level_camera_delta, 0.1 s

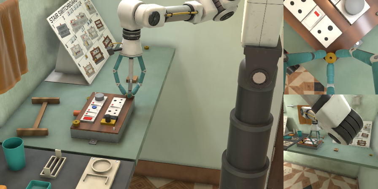R -50 720 1285, -6 100 -7, -8 7 99, 22, tips 0 -17 199, 15 9 199, -16 8 199. Base. Camera 779, 0 49 87, 100 1 0

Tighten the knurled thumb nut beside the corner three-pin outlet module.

R500498500503433504502t500498500i500500500m500501500 B500500500
